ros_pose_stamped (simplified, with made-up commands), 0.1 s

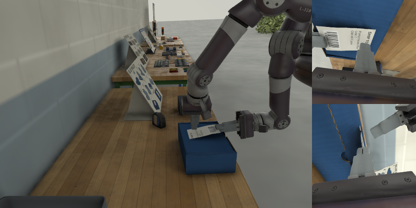R 444 -21 98, 99 4 -13, 13 0 99, 0. L 540 -1 124, 2 -37 -93, 100 4 1, 0. Base. Camera 638 818 505, 4 -94 -34, -100 -3 -4
right_pose: {position: {x: 0.4441, y: -0.0214, z: 0.0980}, orientation: {x: 0.520, y: 0.541, z: 0.479, w: 0.455}}
right_gripper: {position: 0.0003}
left_pose: {position: {x: 0.5401, y: -0.0010, z: 0.1241}, orientation: {x: 0.680, y: 0.708, z: -0.129, w: 0.140}}
left_gripper: {position: 0.0000}
base: {forward: 0.0000, left: 0.0000, turn_left: 0.000}

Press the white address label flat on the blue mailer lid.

right_pose: {position: {x: 0.4442, y: -0.0215, z: 0.0973}, orientation: {x: 0.521, y: 0.542, z: 0.478, w: 0.455}}
left_pose: {position: {x: 0.5405, y: -0.0152, z: 0.1143}, orientation: {x: 0.680, y: 0.708, z: -0.129, w: 0.141}}
base: {forward: -0.0002, left: 0.0001, turn_left: 0.000}
